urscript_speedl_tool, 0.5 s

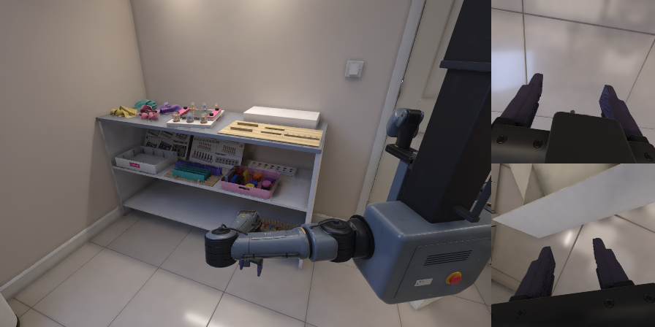R 843 941 970, 14 96 23, 21 20 -96, 50. L 33 915 766, 0 100 0, 92 0 -40, 76. Base. Camera 1239, 0 44 90, 100 -1 0

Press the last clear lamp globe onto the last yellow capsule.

speedl(in_tool([0.048, -0.015, 0.033, 0.21, -0.24, -0.64]), a=5) # right
rq_move(118) # right
speedl(in_tool([0.000, 0.000, 0.000, 0.00, 0.00, 0.00]), a=5) # left
rq_move(48) # left
set_base([0.000, 0.000, 0.000])
